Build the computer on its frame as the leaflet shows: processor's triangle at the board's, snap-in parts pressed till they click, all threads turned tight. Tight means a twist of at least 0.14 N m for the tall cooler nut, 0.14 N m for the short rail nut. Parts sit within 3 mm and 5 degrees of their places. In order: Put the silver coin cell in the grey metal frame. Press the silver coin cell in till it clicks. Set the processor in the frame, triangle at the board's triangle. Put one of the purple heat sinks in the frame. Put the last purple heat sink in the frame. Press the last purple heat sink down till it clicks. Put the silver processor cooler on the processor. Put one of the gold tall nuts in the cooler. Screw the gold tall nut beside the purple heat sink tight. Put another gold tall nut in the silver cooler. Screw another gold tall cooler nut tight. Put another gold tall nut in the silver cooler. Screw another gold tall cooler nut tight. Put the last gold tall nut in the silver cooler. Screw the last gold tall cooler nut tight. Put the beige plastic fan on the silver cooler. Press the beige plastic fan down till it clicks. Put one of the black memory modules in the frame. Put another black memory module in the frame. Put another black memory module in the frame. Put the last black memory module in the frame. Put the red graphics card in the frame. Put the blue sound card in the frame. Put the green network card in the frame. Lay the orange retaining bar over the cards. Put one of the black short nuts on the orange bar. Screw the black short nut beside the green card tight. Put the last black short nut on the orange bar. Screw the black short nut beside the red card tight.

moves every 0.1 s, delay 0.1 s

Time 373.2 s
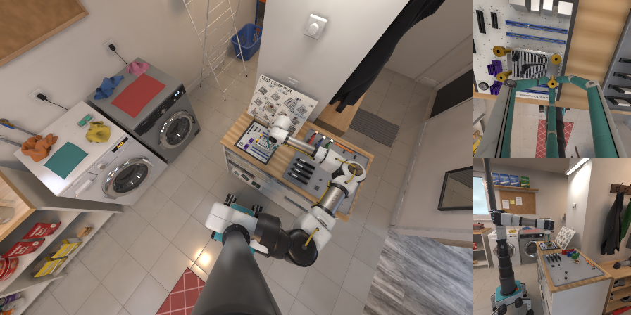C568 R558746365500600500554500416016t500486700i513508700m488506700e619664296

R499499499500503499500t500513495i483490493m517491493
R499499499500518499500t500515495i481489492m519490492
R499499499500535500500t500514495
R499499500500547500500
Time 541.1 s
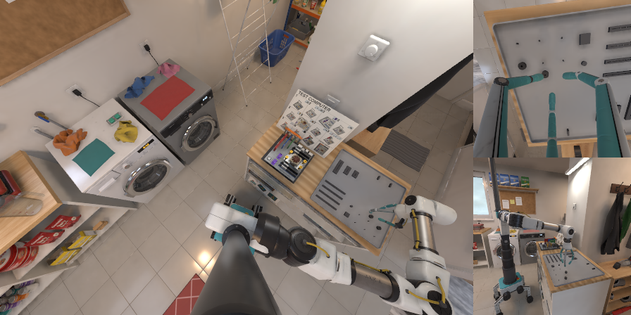C568 R704745256499600501479499598045t500473699i527515700m475515699e637651195

R506522488i496498500m504498500
R500516496500500499500t500503499i496498499m504498499
Rt500508498i489494497m511494497
Rt500501500i499500500m501500500
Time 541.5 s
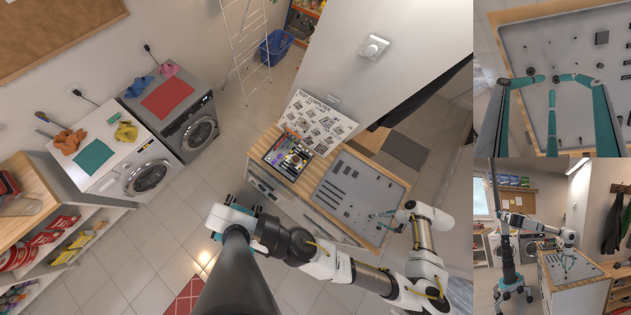C568 R707752251499600500482500598032t500477699i520511699m481511699e637652196

Rt500505499i494497499m506497499
R498499500t500496501i504502502m495503502
hold
hold
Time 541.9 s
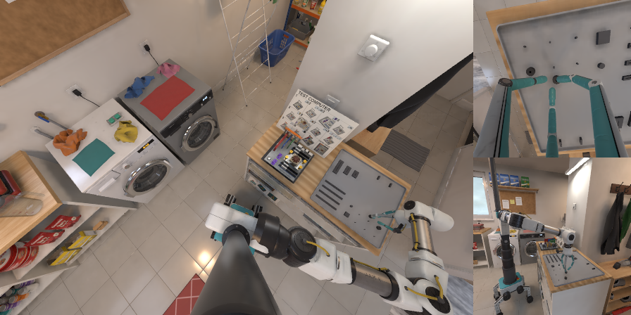C568 R708752251500600500482500598027t500479699i517510699m484510699e637652196

hold
R497499501m499500500
hold
hold
hold
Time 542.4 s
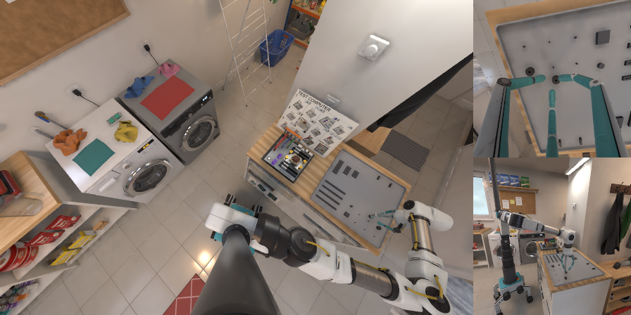C568 R707753252500600500482500598032t500477699i520511700m480511700e637652196

R497503502
R496509505
R496515507
R496518507
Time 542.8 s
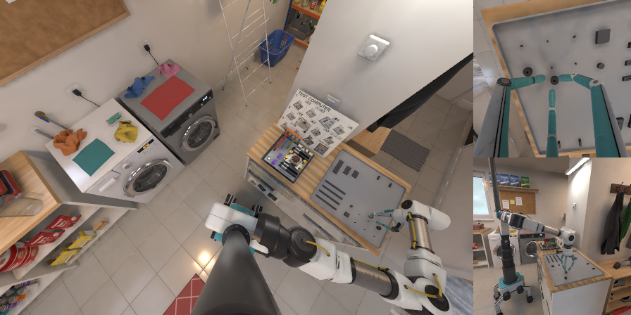C568 R707755253500600500482500598033t500477699i520511700m480511700e638652197

R497516505
R498513502
R498507500
hold
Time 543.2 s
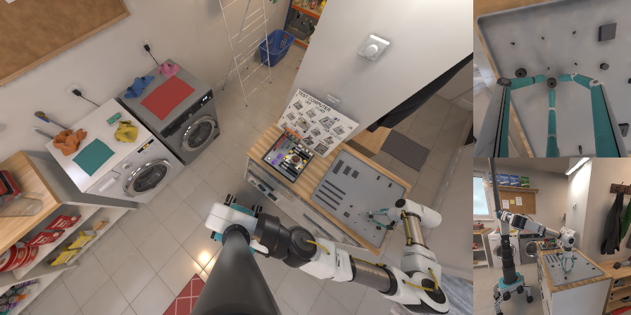C568 R706761255500600500482500598033t500477699i520511700m480511700e639654199

hold
Rt500502500i497498500m503499500
Rt500504500i495497500m505497500
Rt500504500
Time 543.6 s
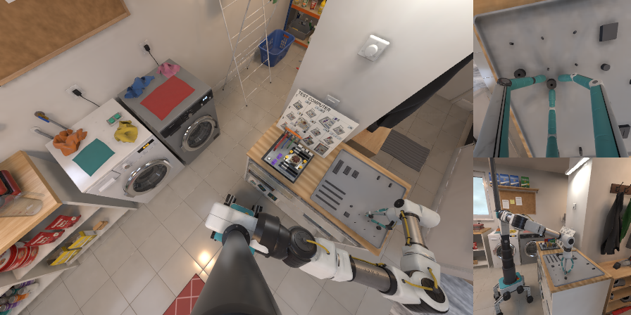C568 R706761255500600500482500598029t500479699i518510700m482511700e639654200

Rt500504500i495497500m504497500
Rt500504500i495497500m505497500
Rt500504500i495497500
Rt500501500i497498499m503498499
Rt500506498i490495496m510495496
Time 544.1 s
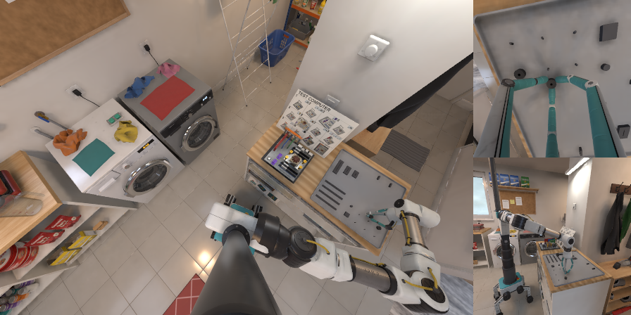C568 R706761255500600500482500598018t500483700i513507700m487508700e639654200

Rt500511496i484491493m516491493
Rt500513495i482490492m517490492
Rm517490493
hold
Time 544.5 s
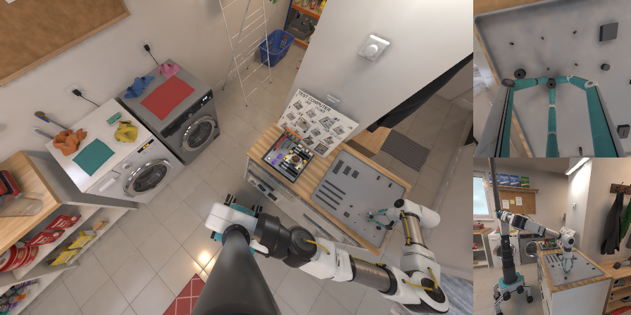C568 R706761255500600500482500598016t500484699i511506699m488507699e639654200

Rm516490493
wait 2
R498485500
R497473502
R488463513500494500500
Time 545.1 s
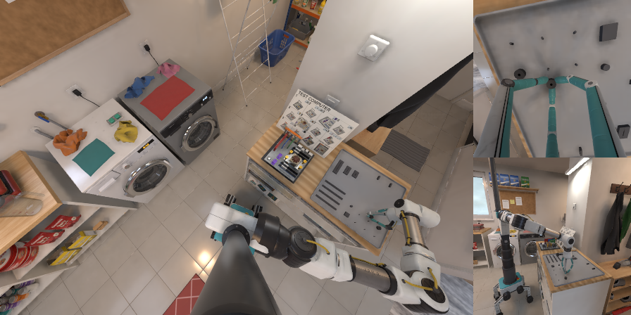C568 R706761255500600500482500598015t500484698i511506699m488507699e638654199

R476463527500486500500
R465469543500476500500
R459475552499469500500
R455480557500466500500
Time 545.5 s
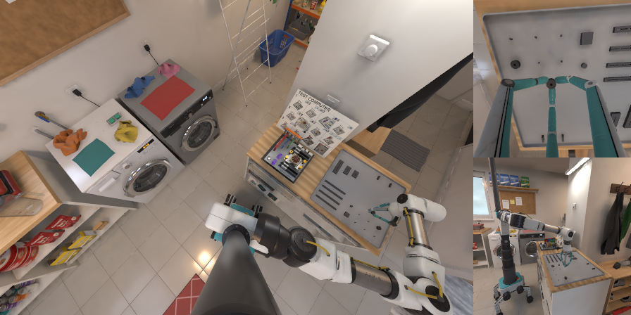C568 R700749263500600500468500595015t500484698i511506699m488507699e638652197

R454482558500465500500
R454483558500466500500
R454483558500466500500
R454483558500467500500
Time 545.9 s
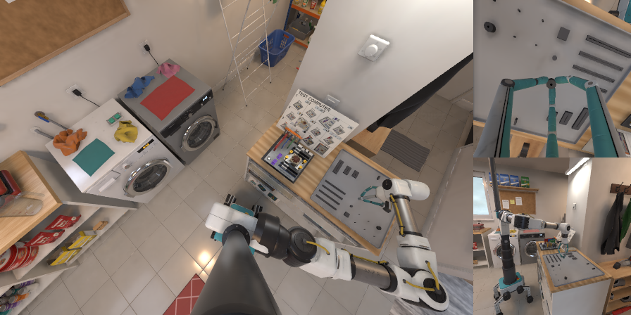C568 R685742283500600500432500574015t500484698i511506699m488507699e640654203

R454483558500467500500
R454483558500467501500m516489493e507508541
R454483559500466501500
R454483558500466500500
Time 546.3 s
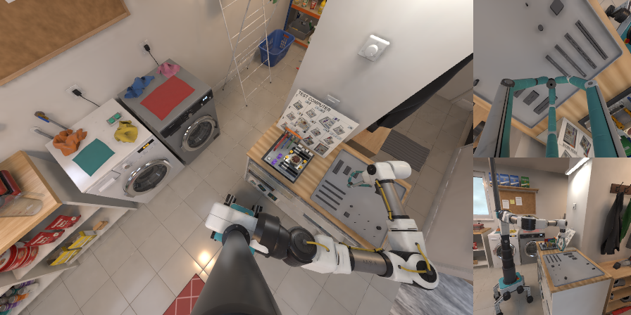C568 R670737304500600500409500541015t500484698i511506699m488507699e643657216

R453483558500467500500
R453483558501467500500
R454483558501467500500
R454483557500466500500
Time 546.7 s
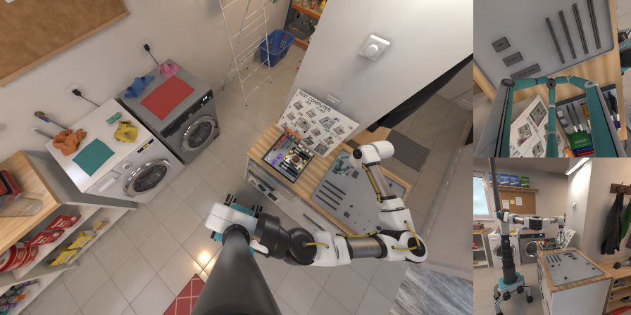C568 R654732324500600500400500501015t500484698i511506699m488507699e644660233

R454483557500466500500e491499557
R453483558500467500500
R454483558501467499500
R454483558501467499500
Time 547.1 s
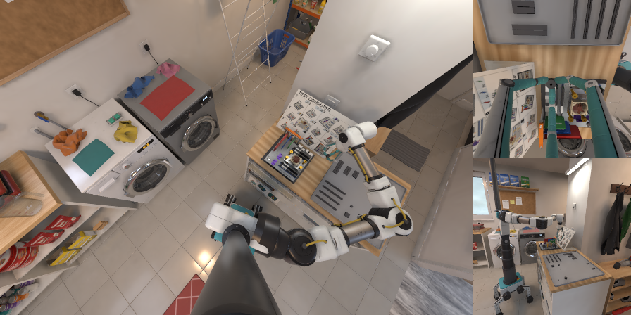C568 R639726345500600500408500461015t500484698i511506699m488507699e641660253

R454483557501466500500
R455484556500465500500
R456487555500466500500
R461494548501471499500i484490493m516489493
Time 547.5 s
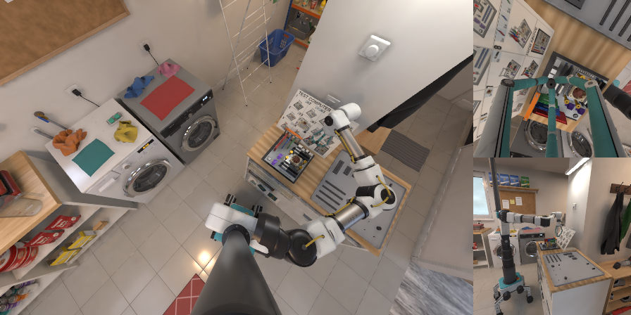C568 R624721365500600500432500427015t500484698i511506699m488507699e634659275

R468503539501479499500e474498538
R480513523501488500500
R491518510
R497515501
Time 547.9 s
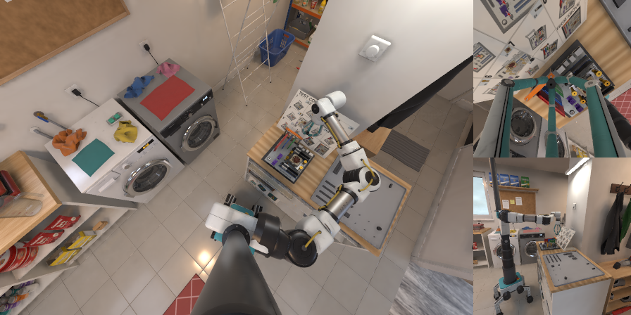C568 R613721380500600499455500410015t500484699i511506699m488506699e625658289

hold
R499501499
hold
hold
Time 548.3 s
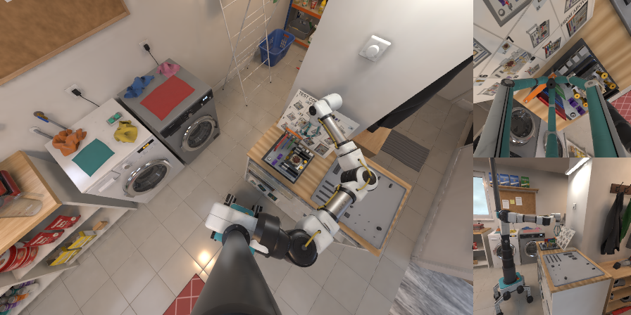C568 R613726380500600500456500410015t500484699i511506699m488506699e625660289

R497502498
R496506496
R496511495
R496513495
R497513497
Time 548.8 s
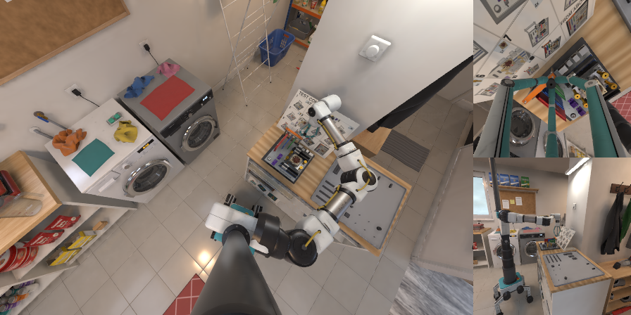C568 R612728380500600500456500410015t500484699i511506699m488506699e625661288

R498510498
hold
hold
hold
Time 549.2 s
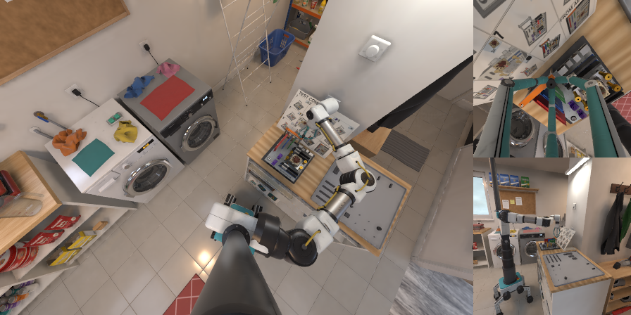C568 R612732379500600500456500410015t500484699i511506699m488506699e625664288

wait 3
R499499499
hold
hold
R499499498
R498501498
R498502498
R498503499
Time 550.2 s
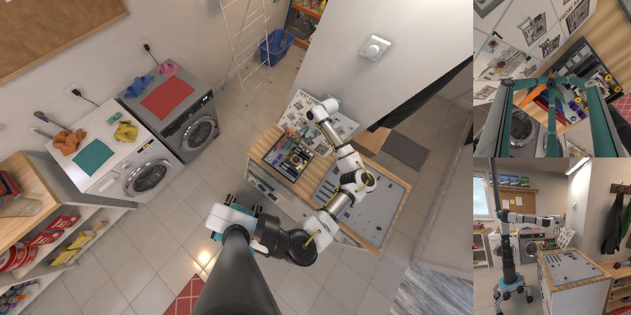C568 R612732379500600500456500410015t500484699i511506699m488506699e625664287

R499503499
R499503499
R499502499
R499502499
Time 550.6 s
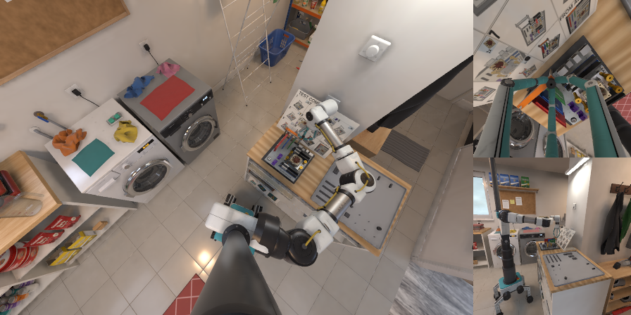C568 R612734379500600500456500410015t500484699i511506699m488506699e625665287

R499502500
R499504501
R499504501
hold
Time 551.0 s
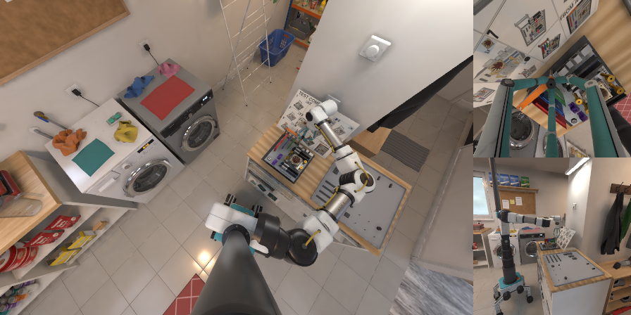C568 R612735379500600500456500410015t500484698i511506699m488506699e625665288

hold
R499499500500523499500t500513496i483490493m517488493
R499498500500546500500e499501501
R500498500500563500500i482490492m517487492
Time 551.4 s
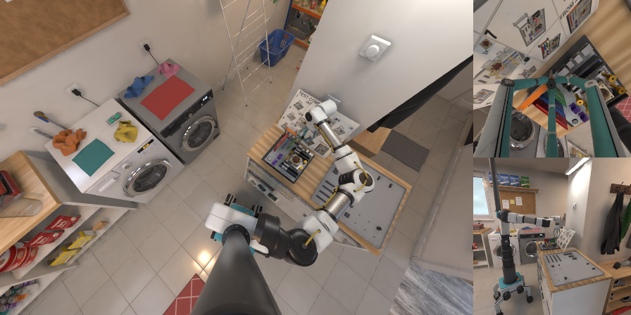C568 R612736379500600500451500413015t500484698i511506699m488507699e625666288

R500498500500567500500
R500497500500569500500
R500497500500569500500
R501497499500569499500e499504500
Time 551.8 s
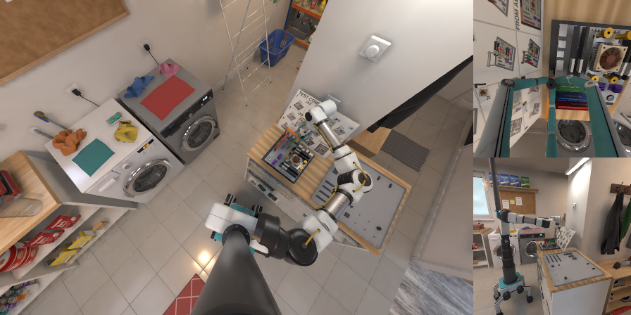C568 R612736379500600500404500471015t500485698i511506699m487507699e625667288

R501497499500569499500
R501497499500570499500
R501497499500570500500e499503499
R501497499500570500500
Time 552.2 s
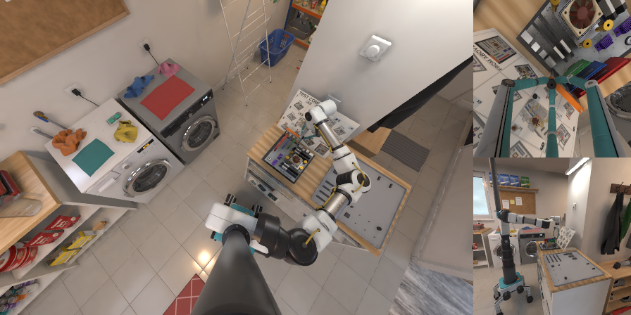C568 R612735379500600500414500551015t500486698i512506699m487507699e624669288

R501497499500569500500
R501498498500569500500i480490491m518485491
R501497498500569499500
R501497498500570499500
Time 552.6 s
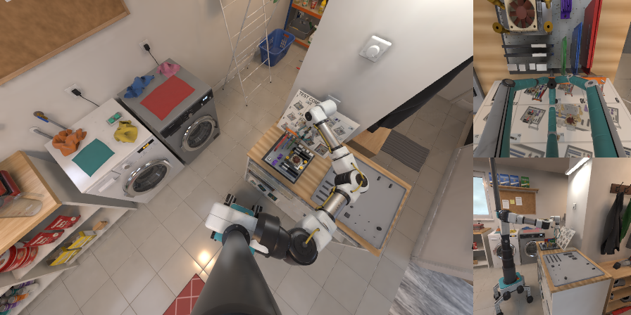C568 R612736379500600500480500598015t500486698i512506699m488508699e624671288

R501497498500570499500e497506502
R501497497500570500500
R500497497500569500500
R500498497500569500500e497507501
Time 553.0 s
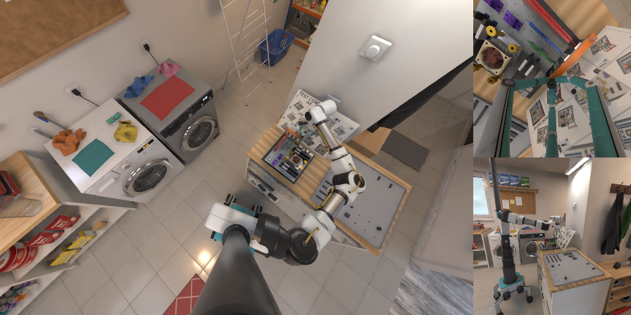C568 R612736379500600500559500581015t500485698i512506699m488507699e623673288

R499498497500569500500i479490491m515485492
R499497497500569500500
R499497497500569500500t500510497i484492494m511489495
R499497498500569500500t500504499i495497498m504497498e496508501
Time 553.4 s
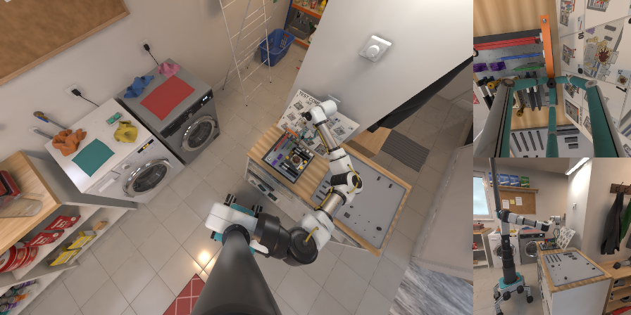C568 R612736379500600500599500511015t500485699i512507699m489507699e622677288

R498497498500562500500t500500499i501500500m500501500
R498498498500523499500t500499500i501501500m499501500
R498498499500479499500t500499500i502502500m498501500
R499498500500446499500t500499500m497501500
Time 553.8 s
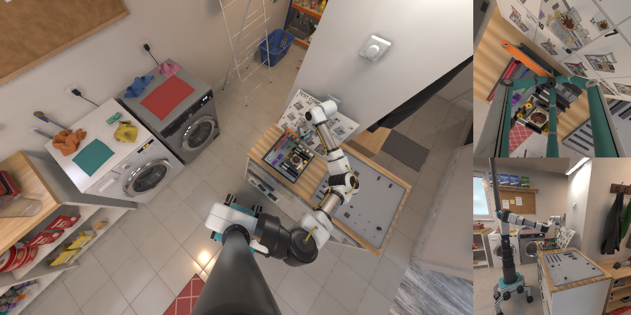C568 R612735379500600500584500446019t500482699i514507699m489508699e621679288

R499498500500435500500t500496500i505503500m494503500e504489500
R499499499499432500500t500495500
R499499499500431500500t500497500m496501500
R498499499500431500500t500500501m498500501
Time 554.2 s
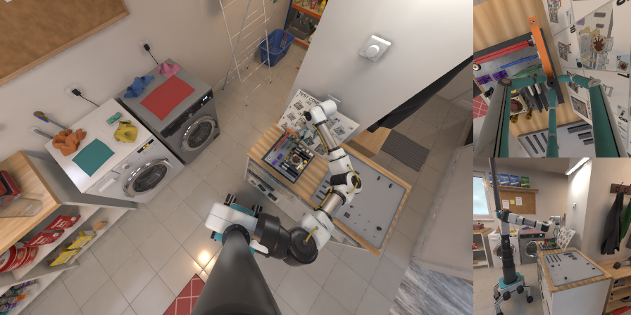C568 R612735379500600500599500512029t500478699i518510699m483511699e622676288

R498499499500431500500e503491500
R498498500500431500500
R499498500500431500500
R499499499500431500500
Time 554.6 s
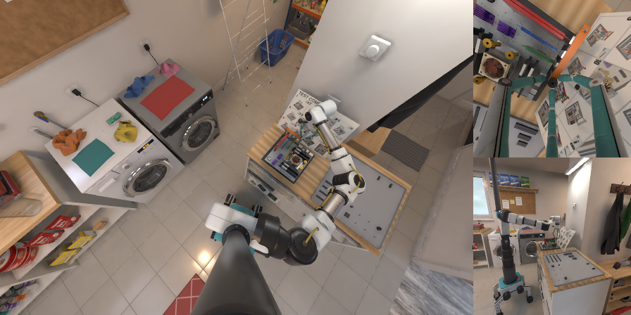C568 R612735379500600500557500582031t500478700i519511699m481511700e623673288

R499498499500432499500e502492500
R498498499500432499500
R498498500500431500500
R498499499500431500500
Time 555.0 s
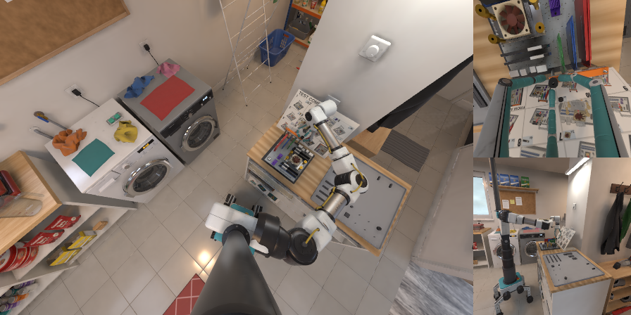C568 R612735379500600500478500598031t500478700i519511699m481511700e624671288

R499498499500431500500e502493500
R499498499500431499500
R498498499500431499500
R498499499500431499500
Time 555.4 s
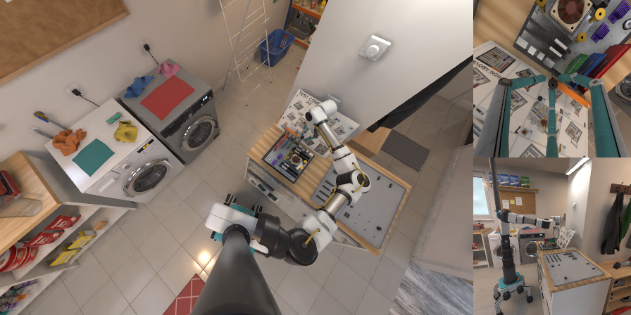C568 R612735379500600500413500549031t500478700i519511699m481511700e624668288

R499499499500432500500e501494501
R499498499500432500500
R499498499500431500500
R498499500500431499500
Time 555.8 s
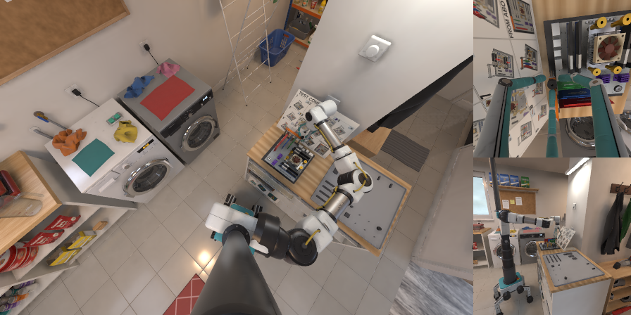C568 R612735379500600500405500469031t500478700i519511699m481511700e625666288

R499499500500431499500t500504500i498499500m503498500e500495501
R498499500500431499500t500506500i496498500m505497500
R499498499500435500500t500506500i496498500m505497500
R498498499500454500500t500506500i496498500m505497500
